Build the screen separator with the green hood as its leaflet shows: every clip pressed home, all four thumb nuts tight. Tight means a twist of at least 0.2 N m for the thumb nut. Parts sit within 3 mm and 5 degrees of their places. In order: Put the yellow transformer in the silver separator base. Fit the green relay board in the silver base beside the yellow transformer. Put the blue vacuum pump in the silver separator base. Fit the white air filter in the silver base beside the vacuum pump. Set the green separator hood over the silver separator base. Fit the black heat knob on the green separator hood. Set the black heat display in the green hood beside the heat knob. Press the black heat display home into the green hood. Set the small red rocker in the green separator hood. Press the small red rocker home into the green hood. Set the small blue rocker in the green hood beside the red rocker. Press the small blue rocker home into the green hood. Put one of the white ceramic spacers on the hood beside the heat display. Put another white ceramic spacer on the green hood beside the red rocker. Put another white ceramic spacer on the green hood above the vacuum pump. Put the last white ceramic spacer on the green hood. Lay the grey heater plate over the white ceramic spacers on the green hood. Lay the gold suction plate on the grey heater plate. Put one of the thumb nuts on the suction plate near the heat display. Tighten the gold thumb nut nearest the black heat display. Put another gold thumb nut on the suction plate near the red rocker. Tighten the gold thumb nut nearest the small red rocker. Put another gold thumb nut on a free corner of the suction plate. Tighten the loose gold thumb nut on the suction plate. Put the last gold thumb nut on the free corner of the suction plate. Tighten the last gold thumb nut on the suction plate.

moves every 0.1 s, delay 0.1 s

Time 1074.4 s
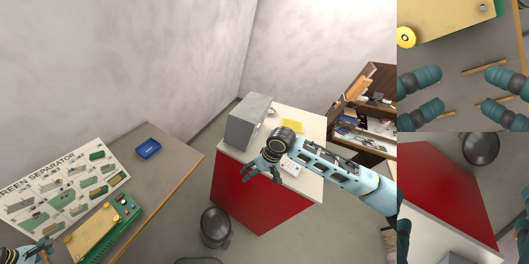C543 R565631322501600500400501500111t519434631i519566631m481566631r481434631e617578266 L371661254504600503563500422033t519525609i519475609m481475610r481525610e424611199 E500543

L488508464
L488509457499495501500
L487510454
L488511454499500501500
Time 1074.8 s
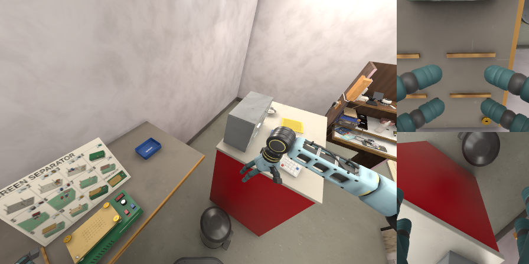C543 R565631322501600500400501500111t519434631i519566631m481566631r481434631e617578266 L367664242502600503580500440033t519525609i519475609m481475610r481525610e429610196 E500543

L488511456
L488511456
L488511457
L488512459499500501500
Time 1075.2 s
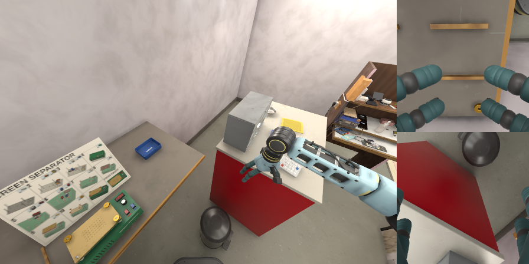C543 R565631322500600500400500500111t519434631i519566631m481566631r481434631e617578266 L364667230502600502580500440033t519525609i519475609m481475610r481525610e430608193 E500543

L489513462
L489514465
L489514466499500501500
L488514467
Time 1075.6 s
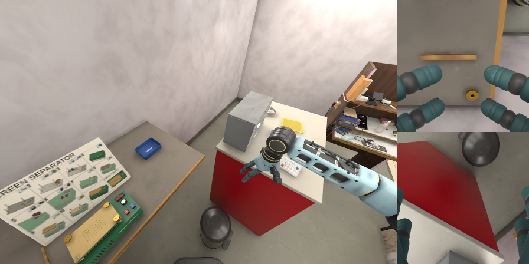C543 R565631322500600500400500500111t519434631i519566631m481566631r481434631e617578266 L359672216502600502580500440033t519525609i519475609m481475610r481525610e430605190 E500543

L489513468498500501500
L492509476
L495505486
hold
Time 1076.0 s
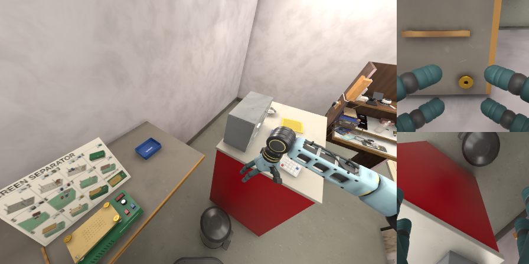C543 R565631322501600500400501500111t519434631i519566631m481566631r481434631e618578266 L356676206501600500580499440033t519525609i519475609m481475610r481525610e428604189 E500543

hold
hold
hold
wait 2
L501500501
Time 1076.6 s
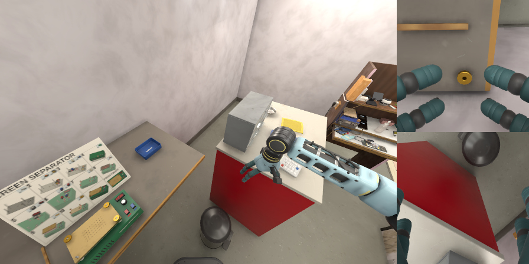C543 R565631322501600500400501500111t519434631i519566631m481566631r481434631e617578266 L356676206501600500580499440033t519525609i519475609m481475610r481525610e428604189 E500543

hold
hold
hold
hold
hold
